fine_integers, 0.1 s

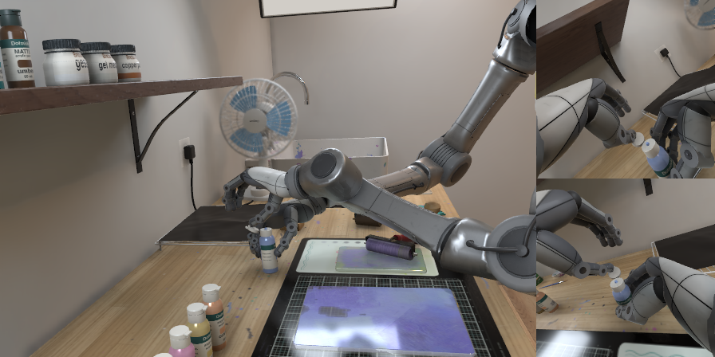R 671 71 49, 12 81 -58, 99 -15 0, 26, tips 15 30 134, 25 71 135, 7 73 135, -12 68 132. L 713 75 132, 58 -21 -79, -74 27 -61, 35, tips 14 -25 134, 25 -77 135, 6 -77 135, -11 -77 131. Camera 445 988 406, 22 -95 -21, -97 -21 -7
67075,7081,4948,-17841,-15381,-9258,2642,1511,2956,13409,2461,7121,13545,662,7315,13545,-1162,6780,13158,71253,7510,13227,-15268,21852,-7460,3525,1446,-2542,13386,2493,-7691,13532,639,-7682,13545,-1125,-7726,13117

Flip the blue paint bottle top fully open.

67055,7080,4925,-17832,-15379,-9261,1122,1311,4656,12909,2362,6121,13245,562,6615,13345,-1131,6589,13113,71088,7401,13622,-15271,21847,-7456,3580,1439,-2418,13417,2493,-7743,13536,662,-7714,13542,-1126,-7722,13120
